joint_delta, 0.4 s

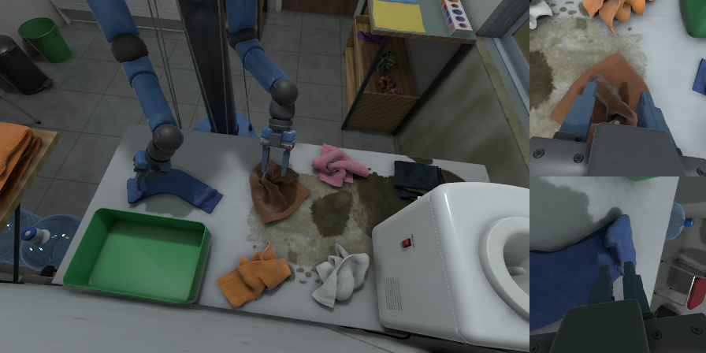R joints -36 20 66 -38 -94 11, 523 -67 814, 26 -57 -78, 33 -71 63, 16. L joints 32 -14 116 25 -64 -46, 463 358 888, 71 0 -71, -12 -98 -12, 50. Torso joints 712. Base. Camera 824 367 1540, -45 -5 -89, -14 99 2

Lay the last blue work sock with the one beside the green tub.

R588479615661477388500 L500500500499500501500 B500500500
